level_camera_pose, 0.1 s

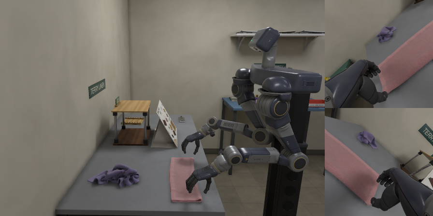R 176 647 1435, -17 99 0, -98 -17 -5, 47, tips 15 16 124, 21 78 126, 4 78 125, -13 78 122, -28 80 109. L 168 651 1022, -16 99 0, 98 16 -9, 57, tips 15 -11 124, 21 -83 125, 4 -83 125, -13 -83 122, -28 -85 109. Base. Camera 1508, 0 24 97, 100 0 0
R544662609483599500402483495047t500500500i500500500m500500500r500500500l500500500 L542663506484599500598516491057t500500500i500500500m500500500r500500500l500500500 B500500500

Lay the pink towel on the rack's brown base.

R543652610480598500402480495047m499500500 L541657506484599501598516486057m500500499
